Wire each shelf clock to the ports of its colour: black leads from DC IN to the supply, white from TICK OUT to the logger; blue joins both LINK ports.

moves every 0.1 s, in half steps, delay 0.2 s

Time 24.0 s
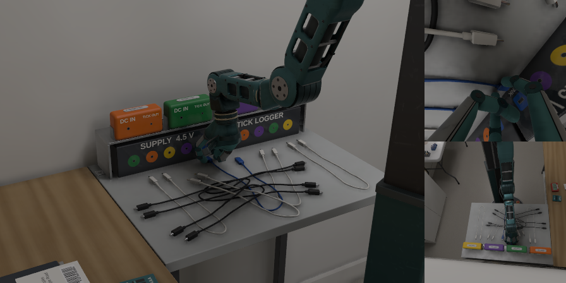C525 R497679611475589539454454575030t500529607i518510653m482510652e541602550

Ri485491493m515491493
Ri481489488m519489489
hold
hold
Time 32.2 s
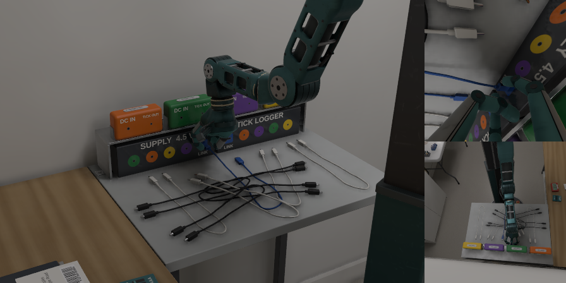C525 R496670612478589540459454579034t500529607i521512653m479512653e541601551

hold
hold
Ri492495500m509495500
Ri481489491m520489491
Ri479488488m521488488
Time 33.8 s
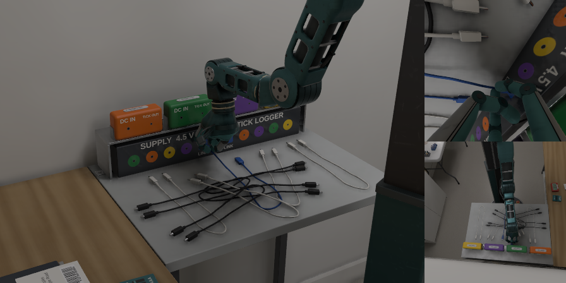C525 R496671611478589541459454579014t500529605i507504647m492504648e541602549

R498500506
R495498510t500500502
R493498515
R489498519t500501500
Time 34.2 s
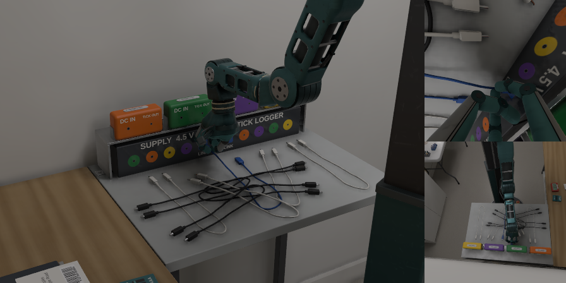C525 R496671611478589540459454579014t500529605i507504647m493504647e541601550

R488498523t500500499
R486498523
R486496525
R486496527
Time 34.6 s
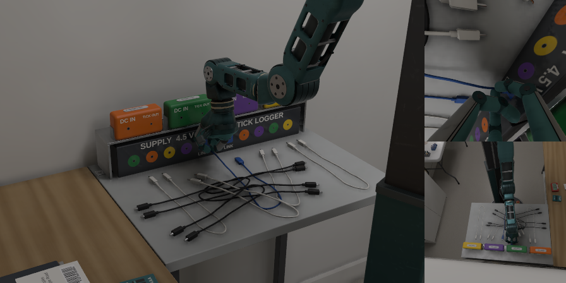C525 R496672612478589539458455579014t500529605i507504647m493504647e540601552

hold
hold
hold
hold
R491498519
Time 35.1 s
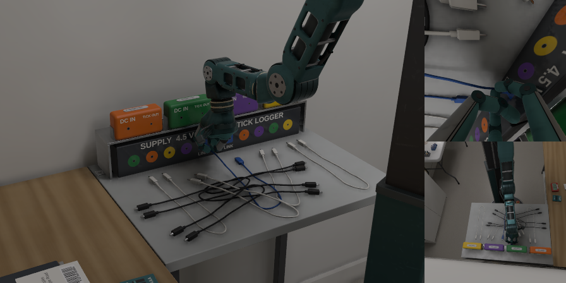C525 R496672612479590539458455579013t500529605i507504646m493504647e539600552

R495498510
R500498502
R504498494
R504500494
Rt500500501
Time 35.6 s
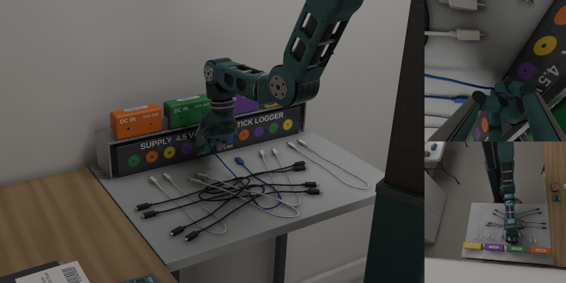C525 R496671612478589540459454579013t500529605i507504647m493504647e541601551

hold
hold
Ri510506499m490506499
hold
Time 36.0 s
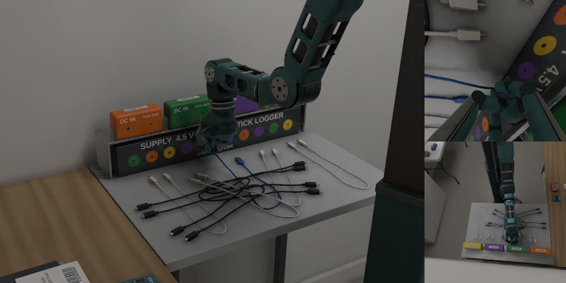C525 R496671611478588541459453578013t500529606i507504647m493504647e541602550

Ri510506498m490506498
Rt500500499i514508502m486508502
Ri508504505m493504505
Ri503502505m498501505
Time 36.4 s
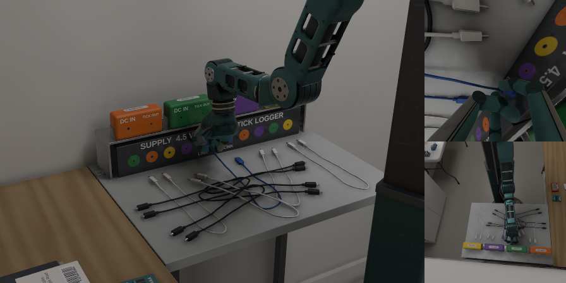C525 R496671611478589541459454579027t500529606i516509645m484509645e541602550

Ri498499504m502499504
Rt500500501i498499503m502499503
hold
hold
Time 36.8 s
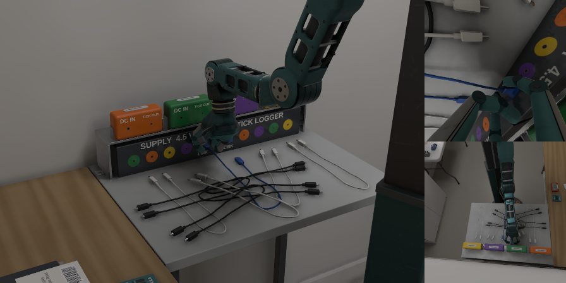C525 R496672611478589540459454579035t500529605i521512651m479512651e541602550

hold
R505480492
R515462485
R541454483500502500500
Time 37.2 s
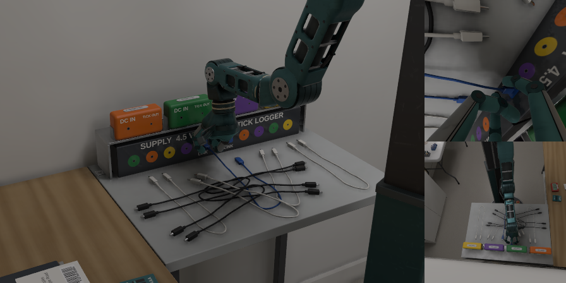C525 R496671611478589541459454579034t500529606i521512652m479512652e541602550

R567458485502506500500
R586478490502506500500
R588502494502506500500
R570520497
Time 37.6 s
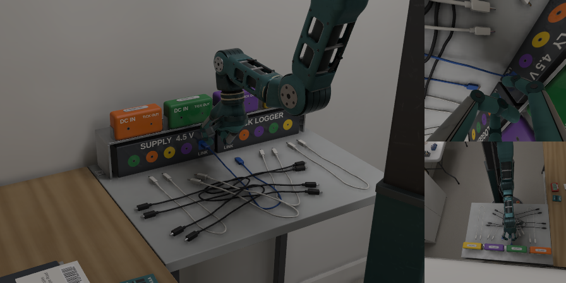C525 R506662608479588542461453579034t500529606i521512652m479512653e549605542

R544524499500504498500
R520516499
R506506500
hold
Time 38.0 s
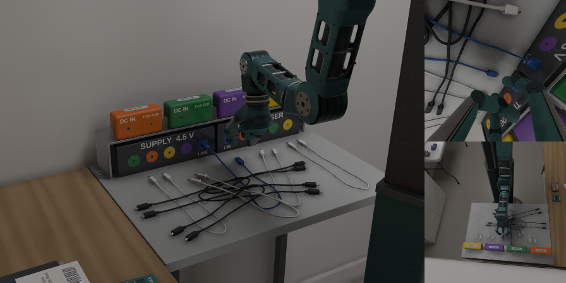C525 R519666607480588542463453580034t500529606i521512652m479512653e554606538

R500500500
hold
hold
R498518502
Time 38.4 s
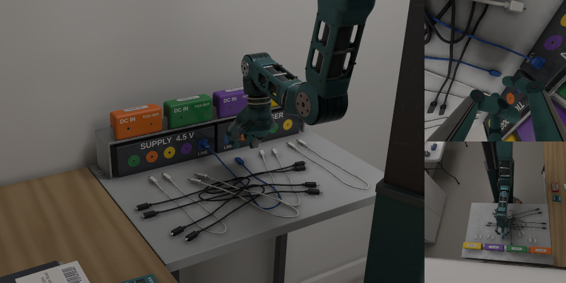C525 R519666607480588543463453580034t500529606i521512652m479512653e554606538

R496538502500502500500
R494546502500504500500
R496544502
R498538502
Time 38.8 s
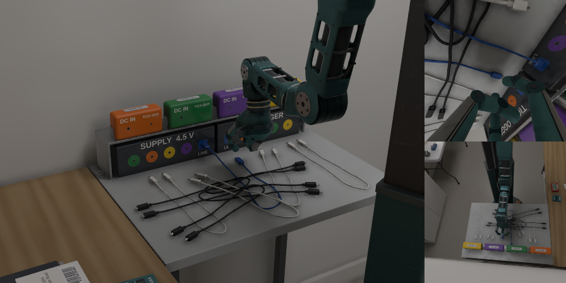C525 R519671607481588543464453581034t500529606i521512652m479512653e553606539

R500530500
R500516500
hold
hold
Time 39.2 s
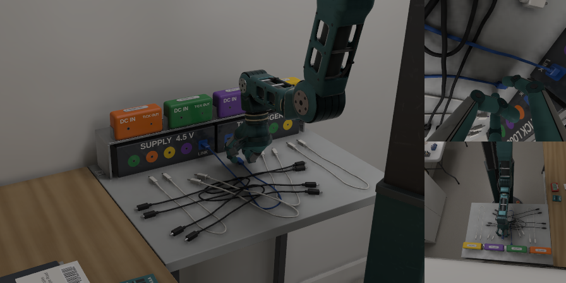C525 R518678608481588543464453581034t500529606i521512652m479512653e553606540

hold
Ri487492498m514492498
Ri485491496m516491495
Ri484491495m516491494
Ri484491493m515491493
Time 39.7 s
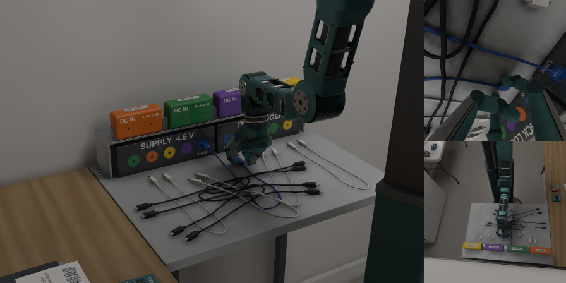C525 R518679608481588543464453581032t500529606i519511652m481511653e553606540

Ri482490491m518490490
hold
hold
hold
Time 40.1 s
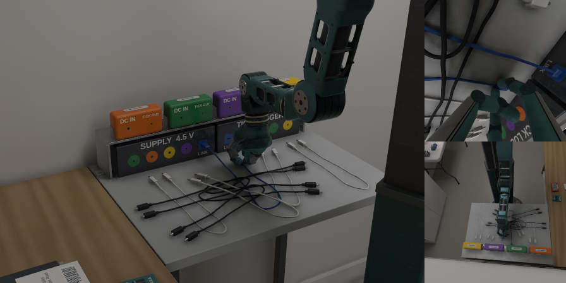C525 R518678608481588543464453581021t500529606i512507653m488507652e553606540

Rt500500499
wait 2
R504482494
R505458490500498500500
R506428500502494500500
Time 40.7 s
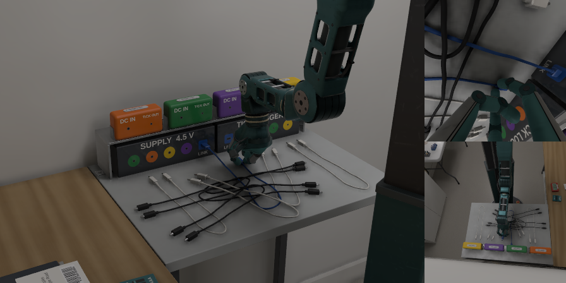C525 R519677607481588543464453581021t500529605i512507653m489507652e553606539

R503418514502490500500
R497458538500488500500
R490510557498488500500
R484534557498492500500
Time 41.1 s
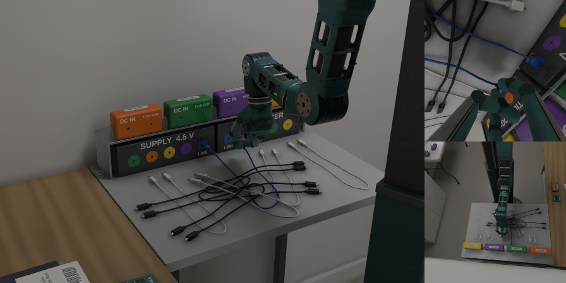C525 R519664608479588543460452578020t500529605i512507653m489506652e554606538

R481528543500496500500
R487514521
hold
R500498498
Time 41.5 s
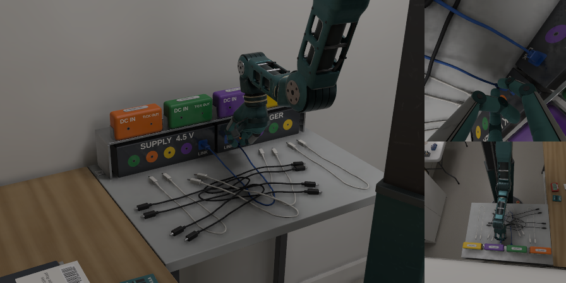C525 R516670619477588541456453577021t500529605i512507653m489506652e549603549

hold
hold
hold
hold
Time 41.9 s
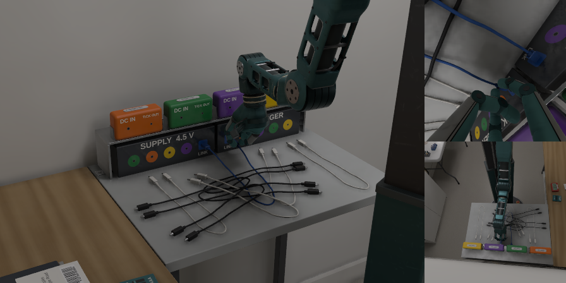C525 R516670618477588541457453577021t500529605i512507653m489506652e549603549

hold
R500498506496492500500
R501498512492484501500
R499498514494488500500
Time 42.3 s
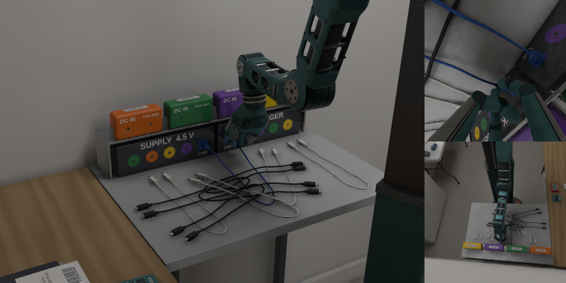C525 R516670619476589540455454576020t500529605i512507653m489506652e549603550

R497500510
hold
hold
hold
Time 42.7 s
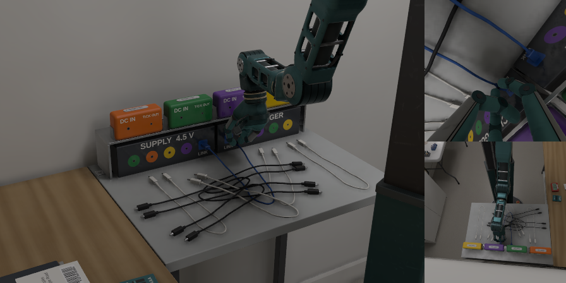C525 R515669621474590536451456575020t500529605i512507653m489506652e548602553

hold
hold
hold
R498500504
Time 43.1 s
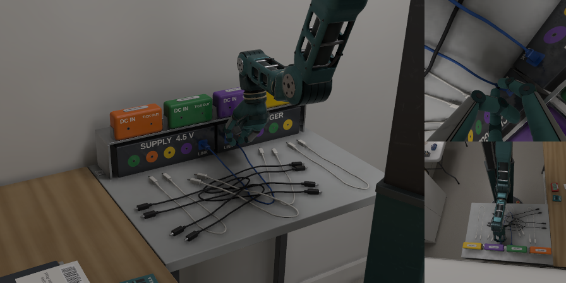C525 R515669621474590536451455575020t500529605i512507653m489506652e548602553

R496498506
R494498506
R495498508
R493498511
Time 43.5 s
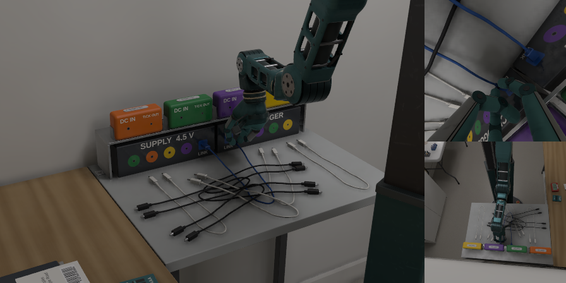C525 R515669621474590536451456575020t500529605i513507654m489506652e547602554

R493496513
hold
R495498512
hold
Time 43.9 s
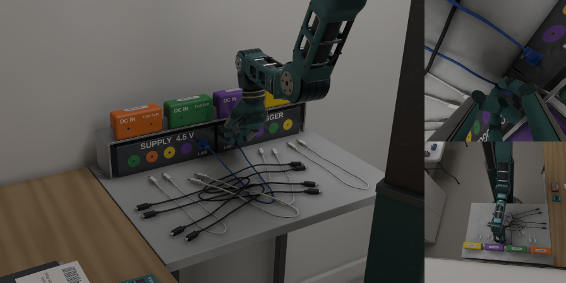C525 R515669622474590535451456575020t500529605i513507654m490506652e547601555

hold
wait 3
R493498513
hold
hold
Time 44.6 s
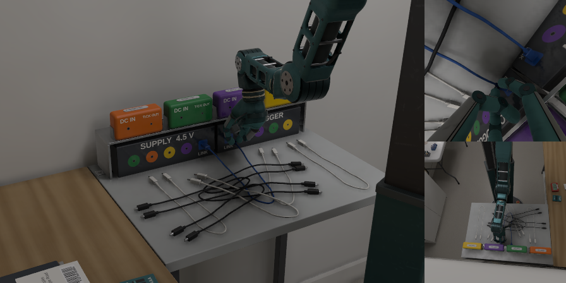C525 R515669622474590535451457575020t500529605i513507654m490506652e547601555

R495498512
hold
hold
R495498514
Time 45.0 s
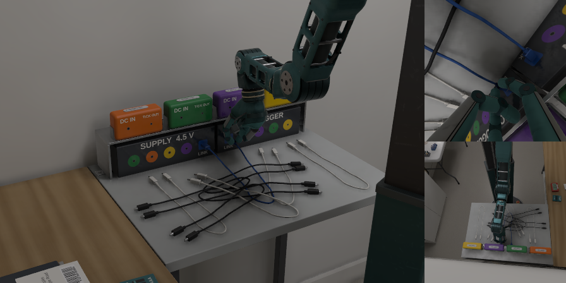C525 R514669622474590535451457575020t500529605i513507654m490506652e547601555

R493498517
hold
hold
hold
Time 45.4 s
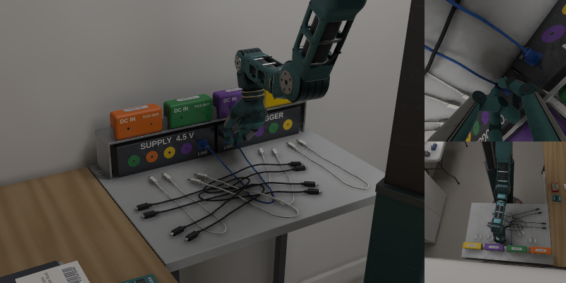C525 R514669622474590535451457576020t500529605i513508654m490506652e547601556

R497500510t500500501
R500502506
R500502504
hold
hold
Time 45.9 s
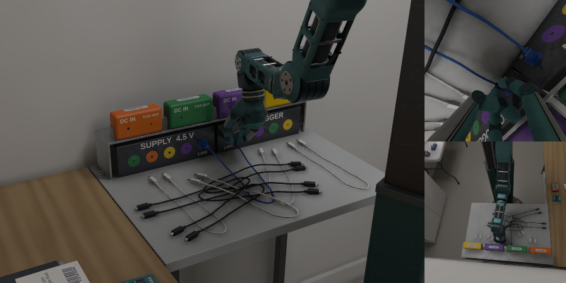C525 R514669622474590535451456575020t500529606i513507654m490506652e547601555

Ri501501499m499501498
Ri511506500m490506498
Rt500500499
Ri513508500m489506499
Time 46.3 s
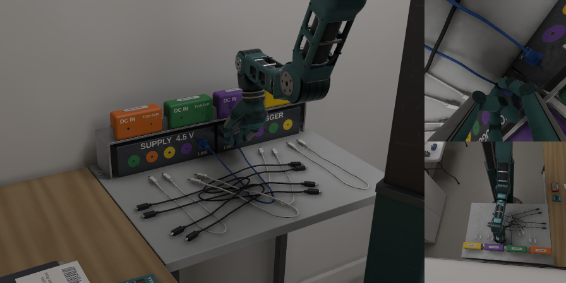C525 R514669622473590536451456575021t500529606i513508653m489506651e547601555

Ri503502500m493504502
Ri498499499m498501502
Rt500500501
Rm502499501
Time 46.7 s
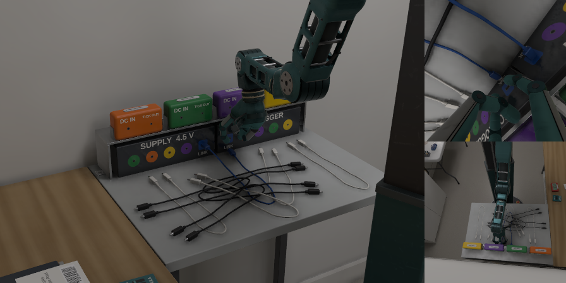C525 R514669623474590536451455575038t500529605i524514653m478512651e547601555

hold
hold
hold
hold
hold
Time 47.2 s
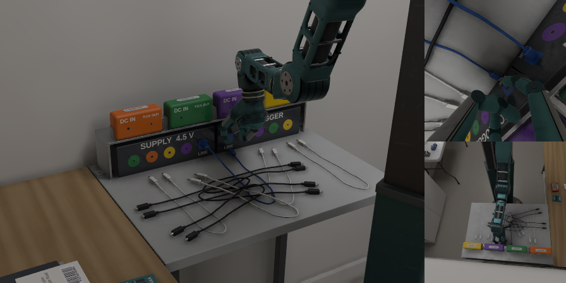C525 R514669622474590536451455575034t500529606i521512653m480512652e547601555

hold
hold
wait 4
R502502500500504500500
R504506500502508500500
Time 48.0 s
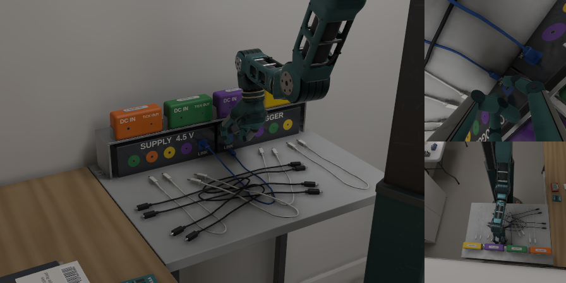C525 R514669622474590536451455575034t500529606i521512653m480512652e547601555

R504510500502510500500
R504510500502510500500
R504508502502510500500
R504508500502510500500
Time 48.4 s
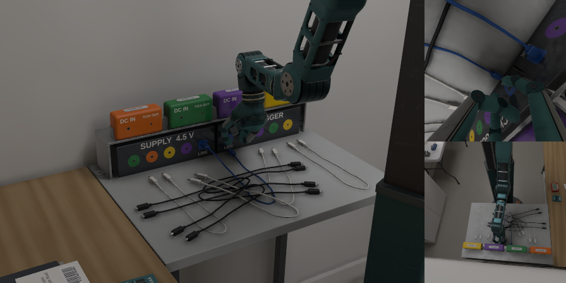C525 R515671623476589539456455577034t500529606i521512653m480512652e547601554

R504508500502512500500
R504510500502512500500
R504510502502510500500
R504510502502510500500
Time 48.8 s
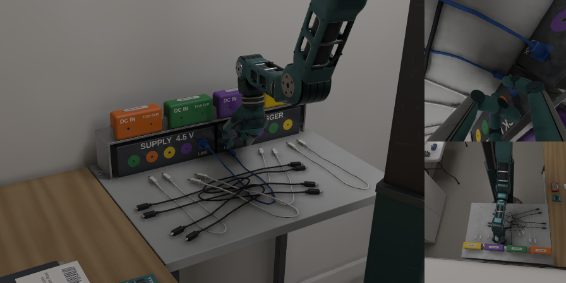C525 R516672623479589541462454580034t500529606i521512653m480512652e548602554

R502512502
R500516502500504500500
R498516504
R498514504
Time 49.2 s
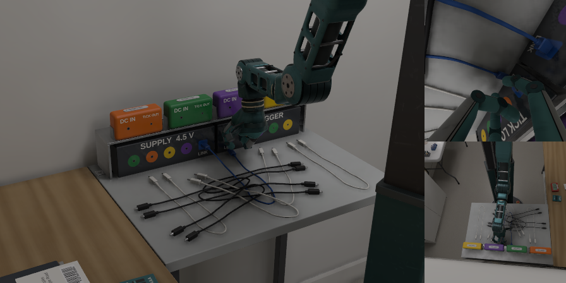C525 R517675623482588543466453582034t500529606i521512653m480512652e547602554

R500510502
hold
R502504498
hold
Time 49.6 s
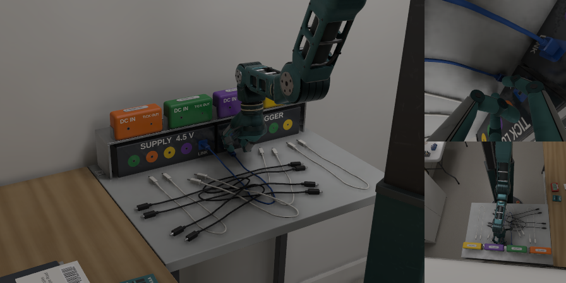C525 R516677624481588544467453582034t500529606i521512652m480512652e547601555

Ri499499501
Ri498499501
R500502498
R500490498
R498476496
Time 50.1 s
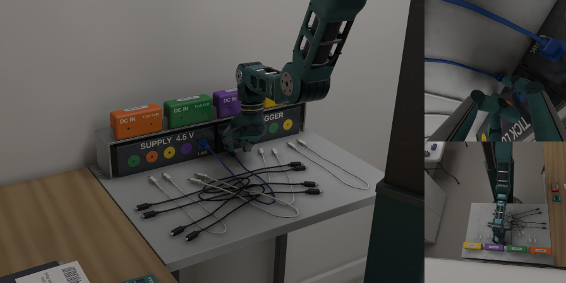C525 R516677624481588544467452581034t500529606i520512653m480512652e547601555

R491462491i500500499
R485456483
R485460483i501501499
R489470487
